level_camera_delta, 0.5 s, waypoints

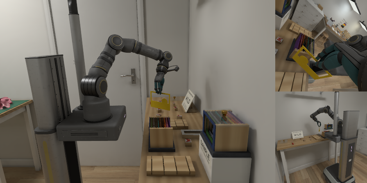R 111 265 1019, -1 100 -6, -56 -5 -82, 0, tips 13 31 104, 20 45 105, 5 44 105. Base. Camera 1296, -1 24 97, 100 5 0

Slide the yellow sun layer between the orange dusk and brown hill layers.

R499500443500608500499t500500499i500500500m500500500 B500500500
